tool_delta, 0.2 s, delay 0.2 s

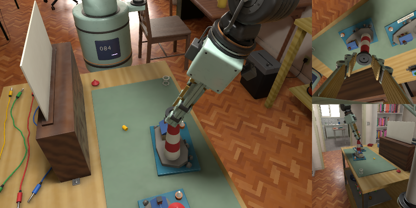R 56 455 446, -35 93 14, -37 0 -93, 50. Camera 696, 0 69 72, 100 0 0

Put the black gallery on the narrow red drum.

R504501509500500500497
